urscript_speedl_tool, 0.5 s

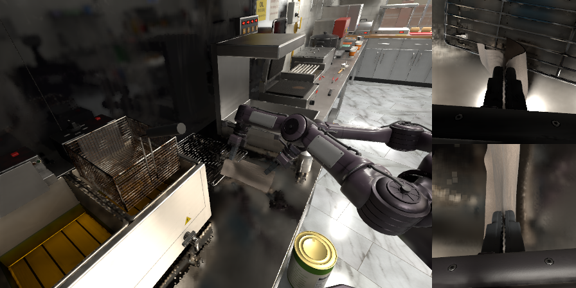R 195 656 731, -65 76 1, 46 38 80, 3. L 35 634 826, -34 91 -25, 46 39 80, 3. Camera 720, -4 55 83, 100 7 0

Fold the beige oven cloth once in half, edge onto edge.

speedl(in_tool([-0.022, 0.086, 0.031, -0.25, 0.00, -0.17]), a=5) # right
rq_move(243) # right
speedl(in_tool([-0.005, 0.086, 0.035, -0.54, 0.00, -0.10]), a=5) # left
rq_move(253) # left
